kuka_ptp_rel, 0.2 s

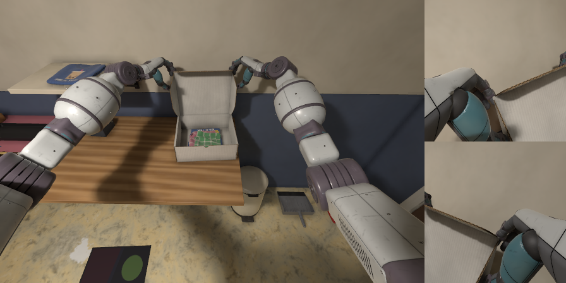R joints 72 13 -18 57 61 -46 -18, 1032 -109 1100, 36 50 -79, 81 25 53, 60, tips 21 18 153, 30 98 154, 6 98 154. L joints 75 32 -44 66 70 -31 3, 1014 192 1103, 42 -44 -79, -84 15 -53, 61, tips 21 -17 153, 30 -98 155, 6 -99 154. Torso joints 524. Base. Head 0 43. Camera 165 0 1504, 73 0 -68, 0 -100 0

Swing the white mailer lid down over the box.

R: PTP_REL {A1 -0.10, A2 -0.38, A3 -0.30, A4 0.35, A5 -0.72, A6 0.23, A7 0.79}
R: GRIP(59.7)
R: SET_thumb({thumb_x 0.7, thumb_y -0.1, thumb_z 1.0})
L: PTP_REL {A1 -0.06, A2 -0.39, A3 -0.11, A4 0.25, A5 -1.13, A6 0.06, A7 1.06}
L: GRIP(59.8)
